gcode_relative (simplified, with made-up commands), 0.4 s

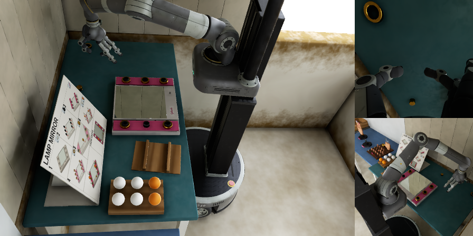R 656 -180 906, 0 0 -100, -97 23 0, 48, tips 0 -36 158, 30 125 157, 0 34 160, -30 116 164. Base. Camera 332 1178 1923, -8 -68 -73, -99 0 11

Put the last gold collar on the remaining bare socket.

G91 G1 X38.1 Y-76.4 Z-0.1 A0.0 B0.0 C-16.0 S47.9
